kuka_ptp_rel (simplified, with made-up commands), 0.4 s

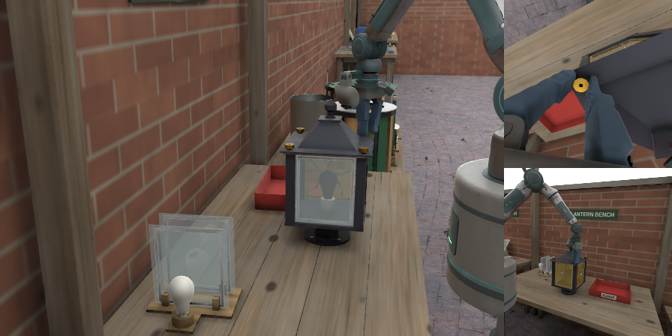R joints 41 33 105 1 41 -10, 440 -349 305, 1 0 -100, 52 86 0, 22. Torso joints 301. Base. Camera 166 1273 684, 35 -89 -29, -93 -36 -1

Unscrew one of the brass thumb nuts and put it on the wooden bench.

PTP_REL {A1 0.72, A2 -0.78, A3 1.46, A4 0.29, A5 -0.77, A6 -51.03}
GRIP(18.4)
